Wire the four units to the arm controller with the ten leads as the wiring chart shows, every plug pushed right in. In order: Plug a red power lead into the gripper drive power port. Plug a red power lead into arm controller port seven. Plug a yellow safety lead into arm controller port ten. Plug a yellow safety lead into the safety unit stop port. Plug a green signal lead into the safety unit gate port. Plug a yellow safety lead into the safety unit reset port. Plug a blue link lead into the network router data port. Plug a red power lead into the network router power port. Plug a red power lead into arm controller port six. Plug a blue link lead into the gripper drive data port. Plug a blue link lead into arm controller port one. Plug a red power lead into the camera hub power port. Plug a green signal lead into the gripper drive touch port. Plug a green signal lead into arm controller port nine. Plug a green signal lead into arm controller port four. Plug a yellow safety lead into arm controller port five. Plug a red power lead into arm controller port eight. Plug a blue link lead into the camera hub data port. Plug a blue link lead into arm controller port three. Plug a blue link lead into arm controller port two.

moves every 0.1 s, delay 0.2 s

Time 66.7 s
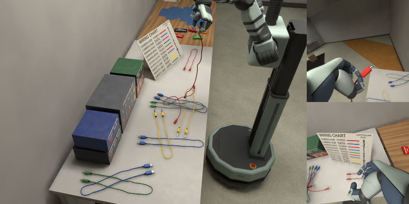C541 R575685689493553415444568547014t514520591i514558592m505537562r492534556e635615674 L544623497454585473450500586000t514470591i516457592m505463553r492464547e609612557

hold
hold
hold
hold
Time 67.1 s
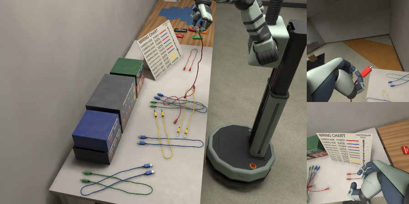C541 R575685689493553415444568547014t514520591i514558592m505537562r492534556e635615674 L544623498454585473450500586000t514470591i516457592m505463553r492464547e609612557

hold
hold
hold
R500502494501499502500
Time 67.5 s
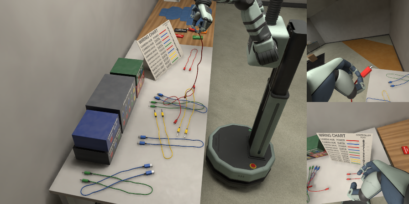C541 R575685689493553415444568547014t514520591i514558592m505537562r492534556e635615674 L544623498454585473450500586000t514470591i516457592m505463553r492464547e609612557

R498505487503497504500
R496510476505495506500
R494514467506493507500
R493517460506493508500
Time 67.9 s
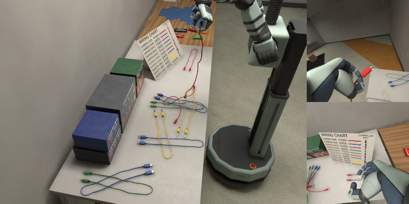C541 R574687685493555417440564547014t514520591i514558592m505537562r492534556e634614671 L545623498454585473450500586000t514470591i516457592m505463553r492464547e609612557

R492519456505494508500
R492520456504494508500
R492520456504494508500
R492520456503495507500e484508471
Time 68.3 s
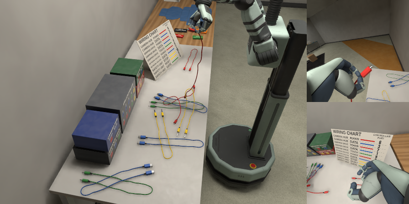C541 R569696665495561421426551545014t514520591i514558592m505537562r492534556e627613655 L544623497454585473450500586000t514470591i516457592m505463553r492464547e609612557

R492519457502496507500
R492520455502496507500
R492520455502495507500e491507486
R492521455501495507500e495504499
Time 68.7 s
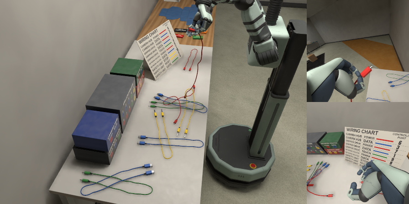C541 R566704648493564423419542542014t514520591i514558592m505537562r492534556e622616646 L544623497454585473450500586000t514470591i516457592m505463553r492464547e609612557

R492520457501496507500e494505506
R492520457501496507500e491509505
R491520455500495508500e486513502
R491521455500495508500e483518499
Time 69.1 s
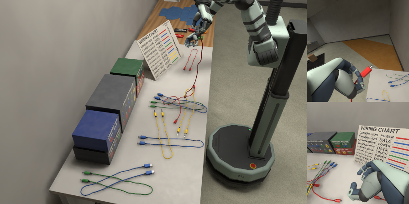C541 R561715626492565424412531535014t514520591i514558592m505537562r492534556e618619643 L544623497454585474450500586000t514470591i516457592m505463553r492464547e609612557

R491521456500496507500e481520499
R492520457500495508500e480523501
R493520458499495508500e479527498
R493521459499495509500e479531498
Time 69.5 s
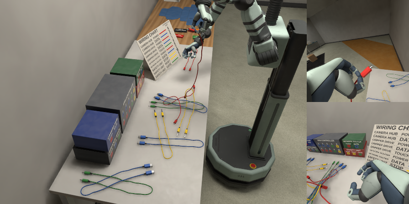C541 R557723608491564424407522529014t514520591i514558592m505537562r492534556e612625643 L544623497454585474450500586000t514470591i516457592m505463553r492464547e609612557

R493521460498494509500e478535500
R493521463497494510500e479539503
R493521466497494510500e481541502
R495521472498495507500e485540503
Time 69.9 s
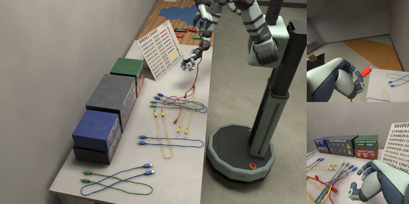C541 R553733590490561421402509520014t514520591i514558592m505537562r492534556e603638642 L544623497454585474450500586000t514470591i516457592m505463553r492464547e609612557

R497520477498497505500e489535500
R499521482e492531495
R500519485e495525495
R500514489e496521501
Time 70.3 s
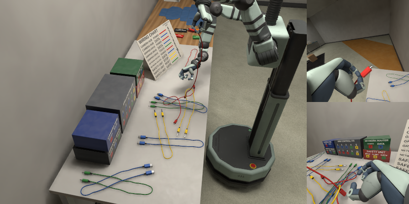C541 R550743577489557419401500513014t514520591i514558592m505537562r492534556e596655643 L544623497454585474450500586000t514470591i516457592m505463553r492464547e609612557

R500509493e497516504
Le497503501
hold
R501499501
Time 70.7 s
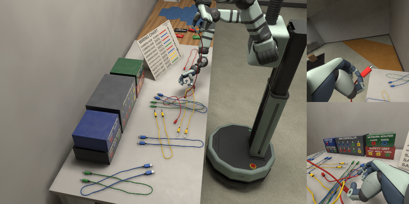C541 R550749573489557419401500513014t514520591i514558592m505537562r492534556e595664642 L544623497454585474450500586000t514470591i516457592m505463553r492464547e609611557

hold
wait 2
R501499501
R501499502
hold
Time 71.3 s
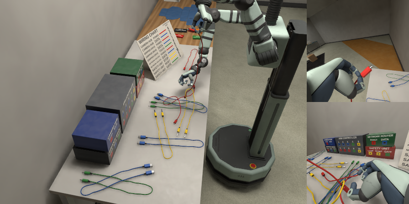C541 R550749573489557419401500513014t514520591i514558592m505537562r492534556e595665643 L544623497454585474450500586000t514470591i516457592m505463553r492464547e609612557

hold
hold
R501503499
R501506497
R501509495
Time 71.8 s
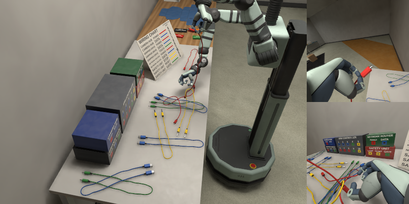C541 R550749573489557419401500513014t514520591i514558592m505537562r492534556e595664643 L544623497454585474450500586000t514470591i516457592m505463553r492464547e609612557

R502511494e499517500
R502512494e498519505
R501512494e498518500
R501511494e499515495
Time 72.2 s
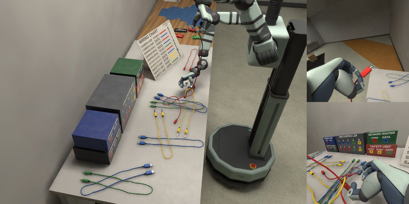C541 R550753571489557419401500513014t514520591i514558592m505537562r492534556e594669642 L544623497454585474450500586000t514470591i516457592m505463553r492464547e609612557

R502511493e500515495
R501510491e501514495
R500509491e501515496
R500508491e501518500
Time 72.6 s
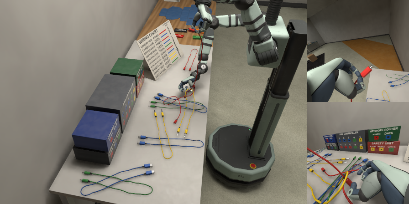C541 R550759568489557419401500513014t514520591i514558592m505537562r492534556e594676641 L544623497454585474450500586000t514470591i516457592m505463553r492464547e609612557

R500508491e502516499
R501507493
R501505494
R501503497
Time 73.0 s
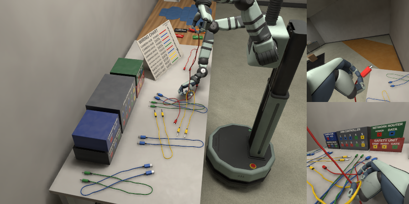C541 R549763563489557419401500513014t514520591i514558592m505537562r492534556e595683640 L544624497454585474450500586000t514470591i516457592m505463553r492464547e609612557

hold
hold
hold
hold
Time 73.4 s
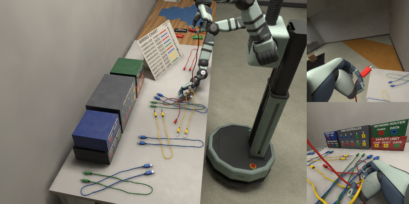C541 R549765562489557419401500513014t514520591i514558592m505537562r492534556e595685638 L544624497454585474450500586000t514470591i516457592m505463553r492464547e609611557

hold
hold
hold
hold
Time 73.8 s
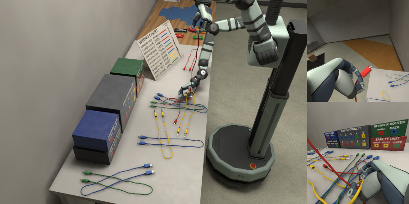C541 R549765562489557419401500513014t514520591i514558592m505537562r492534556e595685638 L544623497454585474450500586000t514470591i516457592m505463553r492464547e609611557

hold
hold
hold
hold
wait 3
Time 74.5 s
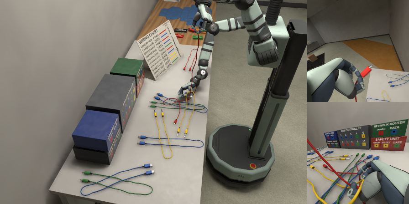C541 R549765562489557419401500513014t514520591i514558592m505537562r492534556e595685638 L544623497454585474450500586000t514470591i516457592m505463553r492464547e609611557

hold
R501497502
R501496503
R500495504
R499495505
R497496505
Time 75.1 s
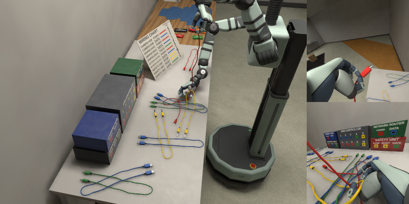C541 R549764562489558419401500513014t514520591i514558592m505537562r492534556e595684639 L544623497454585474450500586000t514470591i516457592m505463553r492464547e609611557

R495497505
R495498504
R496498503
hold
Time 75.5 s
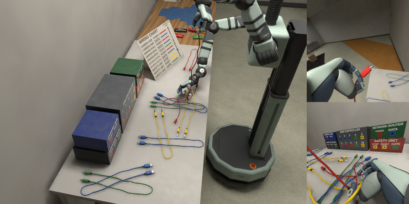C541 R547762564489557419401500513014t514520591i514558592m505537562r492534556e595682640 L544623497454585474450500586000t514470591i516457592m505463553r492464547e609611557

hold
hold
hold
hold
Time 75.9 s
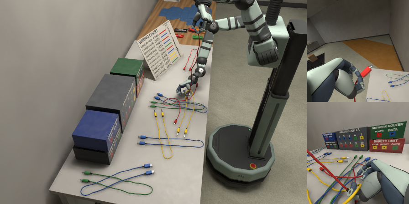C541 R546762565489557419401500513014t514520591i514558592m505537562r492534556e595682640 L544623497454585474450500586000t514470591i516457592m505463553r492464547e609611557

hold
hold
hold
hold
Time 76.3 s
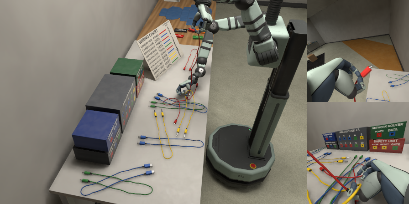C541 R546762565489557419401500513014t514520591i514558592m505537562r492534556e595682640 L544623497454585474450500586000t514470591i516457592m505463553r492464547e609611557

hold
R501499501
hold
hold
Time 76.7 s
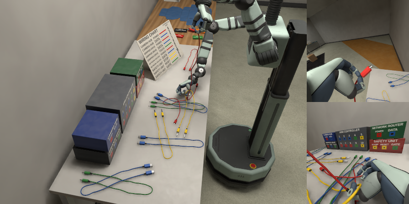C541 R546762565489557419401500513014t514520591i514558592m505537562r492534556e595682640 L544623497454585474450500586000t514470591i516457592m505463553r492464547e609611557

hold
hold
hold
hold
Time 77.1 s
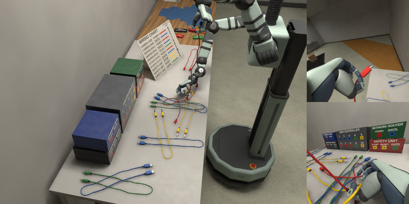C541 R546762565489557419401500513014t514520591i514558592m505537562r492534556e595682640 L544623497454585474450500586000t514470591i516457592m505463553r492464547e609611557

hold
L503498501
L504496500
L505493499
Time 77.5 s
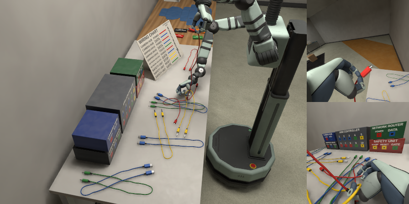C541 R546762565489557419401500513014t514520591i514558592m505537562r492534556e595682640 L544623497454585474450500586000t514470591i516457592m505463553r492464547e609611557

L506491498
L506489498
L506489498
L506489497500501500500
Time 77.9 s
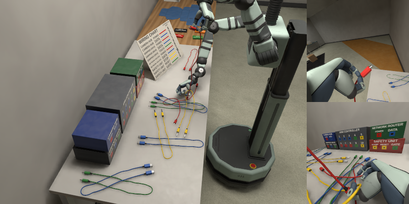C541 R546762565489557419401500513014t514520591i514558592m505537562r492534556e595682640 L546620496454585474450500586000t514470591i516457592m505463553r492464547e608612557

L506488497
L506488497
L505488498
L504488499
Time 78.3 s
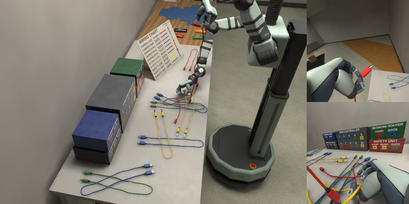C541 R546762565489557419401500513014t514520591i514558592m505537562r492534556e595682640 L548616494454585474450500587000t514470591i516457592m505463553r492464547e608612557

L504488499
L505488498
L505488498
L505488498
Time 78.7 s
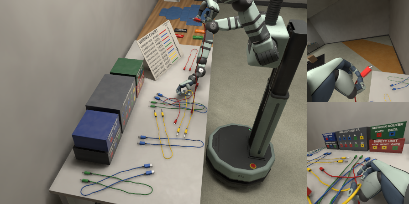C541 R546762565489557419401500513014t514520591i514558592m505537562r492534556e595682640 L549610493454585474450500587000t514470591i516457592m505463553r492464547e606613556

L505488498
L504488499
L504489499
L503492499
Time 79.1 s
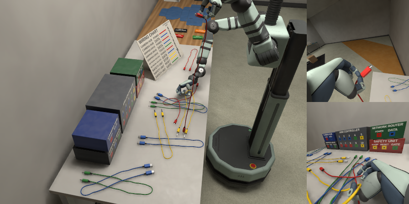C541 R546762565489557419401500513014t514520591i514558592m505537562r492534556e595682640 L550605492454585474450500587000t514470591i516457592m505463553r492464547e605613554

L503495500
hold
hold
hold
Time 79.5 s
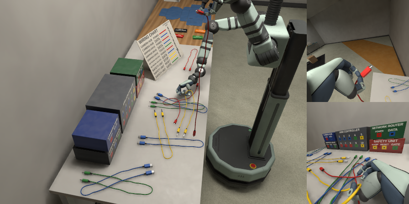C541 R546762565489557419401500513014t514520591i514558592m505537562r492534556e595682640 L551603491454585474450500587000t514470591i516457592m505463553r492464547e604614552

hold
L503498502
L503498503
hold
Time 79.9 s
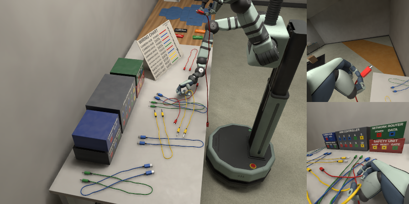C541 R546762565489557419401500513014t514520591i514558592m505537562r492534556e595682640 L551603491454585474450500587000t514470591i516457592m505463553r492464547e604614552

hold
hold
hold
hold
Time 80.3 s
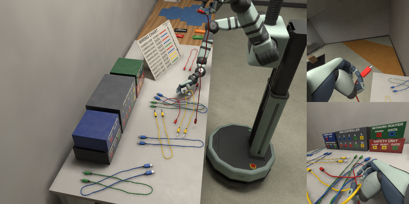C541 R546762565489557419401500513014t514520591i514558592m505537562r492534556e595682640 L551602492454585474450500587000t514470591i516457592m505463553r492464547e604614553

hold
hold
hold
hold
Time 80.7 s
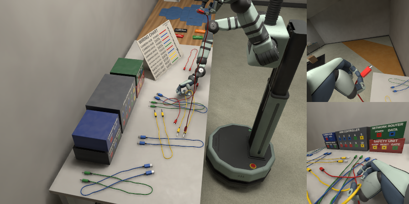C541 R546762565489557419401500513014t514520591i514558592m505537562r492534556e595682640 L551602492454585474450500587000t514470591i516457592m505463553r492464547e604614553

hold
hold
hold
R505500500
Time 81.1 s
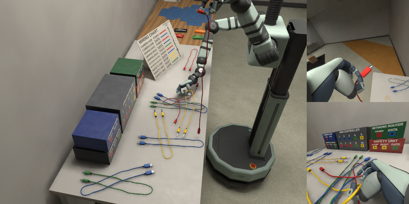C541 R546762565489557419401500513014t514520591i514558592m505537562r492534556e595682640 L551602492454585474450500587000t514470591i516457592m505463553r492464547e604614553

R508500499
R511501499
R512501500
R510501505
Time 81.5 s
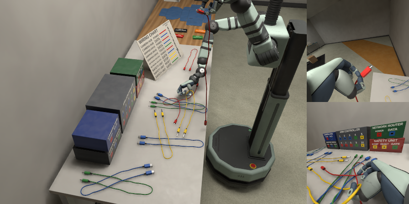C541 R548762564489558419401500513014t514520591i514558592m505537562r492534556e595682640 L551602492454585474450500587000t514470591i516457592m505463553r492464547e604614553

R507500510
R506500514
R506501516
R506500517
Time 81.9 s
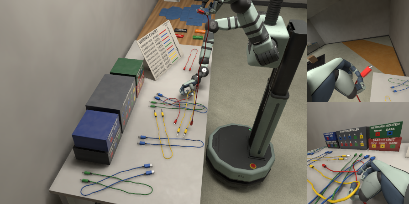C541 R552763568489558419401500513014t514520591i514558592m505537562r492534556e595682643 L551602492454585474450500587000t514470591i516457592m505463553r492464547e604614553

R505498519
R505497520
R505495521
R505489521
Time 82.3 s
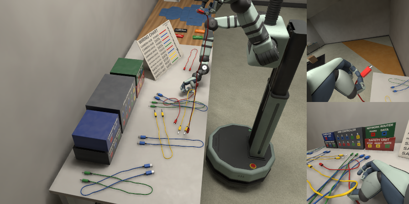C541 R554763576489558419401500513014t514520591i514558592m505537562r492534556e594680647 L551602492454585474450500587000t514470591i516457592m505463553r492464547e604614553

R504482521
R504476520
R504473520
R503476517
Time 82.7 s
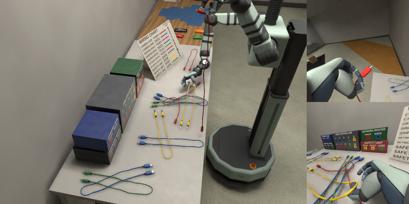C541 R555757584489557419401500513014t514520591i514558592m505537562r492534556e595674652 L551602492454585474450500587000t514470591i516457592m505463553r492464547e604614553

R503481513
R502489507
R501496503
hold
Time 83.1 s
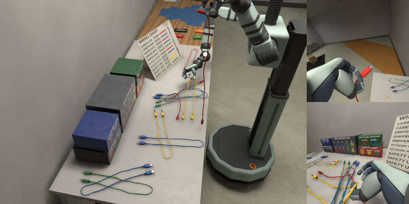C541 R556748590489557419401500513014t514520591i514558592m505537562r492534556e596663658 L551602492454585474450500587000t514470591i516457592m505463553r492464547e604614553

R501499500
hold
hold
hold
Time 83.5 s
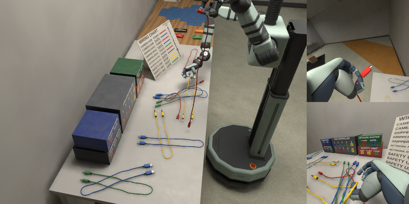C541 R556748591489557419401500513014t514520591i514558592m505537562r492534556e596663659 L551602492454585474450500587000t514470591i516457592m505463553r492464547e604614553

hold
hold
hold
hold
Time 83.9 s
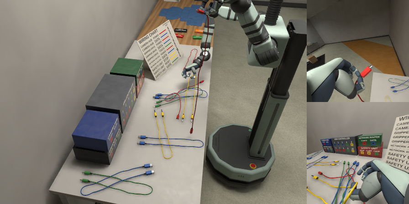C541 R556748591489557419401500513014t514520591i514558592m505537562r492534556e596663659 L551602492454585474450500587000t514470591i516457592m505463553r492464547e604614553

hold
hold
hold
hold
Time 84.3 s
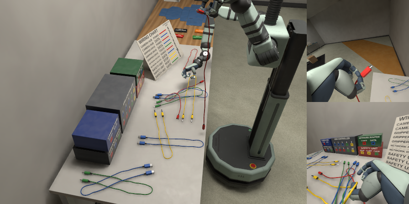C541 R556748590489557419401500513014t514520591i514558592m505537562r492534556e596663659 L551602492454585474450500587000t514470591i516457592m505463553r492464547e604614553

Rt500500499
Rt500499499i500501499
R500501500t499495500i499504500
R499504499t499491500i499508500
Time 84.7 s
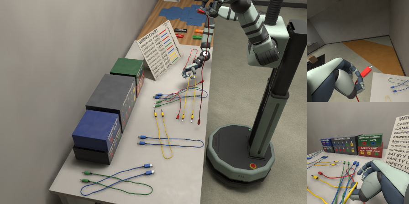C541 R556748590489557419401500513014t514520590i514558592m505537562r492534556e596663659 L551602492454585474450500587000t514470591i516457592m505463553r492464547e604614553

R498507498t499490500
R498509498
R498509499t500498500
R498509499t500501500
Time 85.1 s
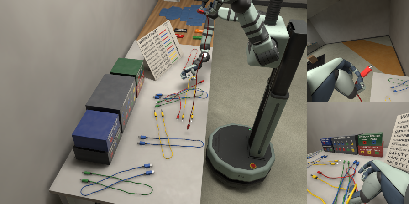C541 R555750590489557419401500513027t513512590i513565592m505537562r492534556e596665658 L551602492454585474450500587000t514470591i516457592m505463553r492464547e604614553

R497508498t500502500
R498507498t500501500i500501500
R499504499t500496501i500505501
Rt500492506i500508506
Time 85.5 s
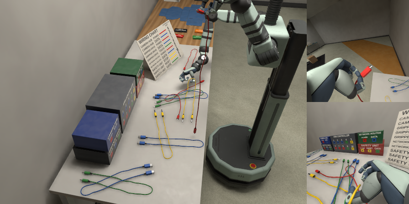C541 R553755589489557419401500513027t513512591i513566592m505537562r492534556e595670656 L551602492454585474450500587000t514470591i516457592m505463553r492464547e604614553

Rt500490510i500509509
Rt500490511i500510511
Rt501490508i500510508
Rt501490503
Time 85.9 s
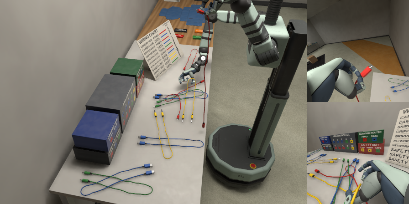C541 R553755589489557419401500513044t513501601i513578602m505537562r492534556e595671656 L551602492454585474450500587000t514470591i516457592m505463553r492464547e604614553

Rt500492500i500506499
Rt499495499
hold
hold
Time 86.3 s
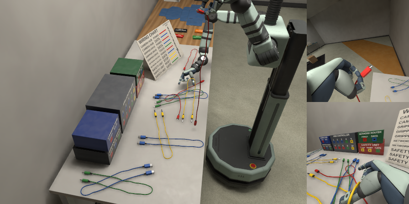C541 R553755589489557419401500513058t513491604i513587604m505537562r492534556e595671656 L551602492454585474450500587000t514470591i516457592m505463553r492464547e604614553

hold
hold
hold
hold
